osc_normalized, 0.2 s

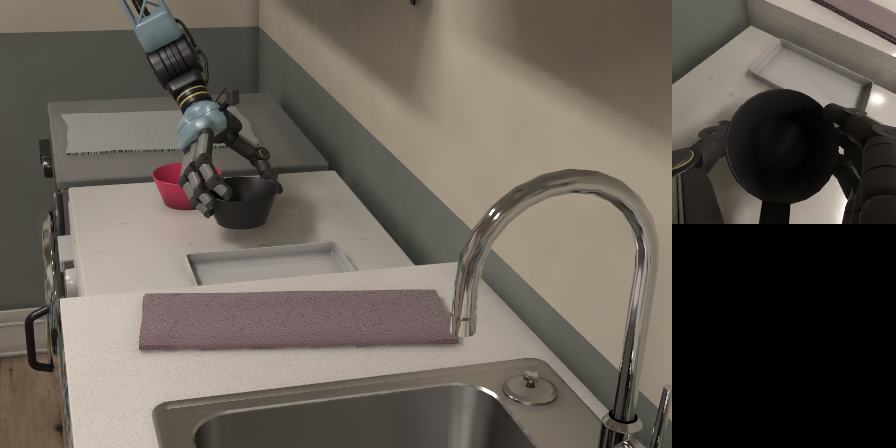R 802 15 90, 31 -67 -68, -88 -47 6, 120, tips 0 -73 176, 30 56 179, 0 71 177, -30 60 178. Camera 467 -1684 730, 27 89 -38, 96 -28 3

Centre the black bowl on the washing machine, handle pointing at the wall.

[-0.038, -0.059, -0.120, 0.006, -0.008, -0.061, -0.38, 0.000, 0.000, 0.000, 0.000, 0.000, 0.000, 0.000, 0.000, 0.000, 0.000, 0.000, 0.000]
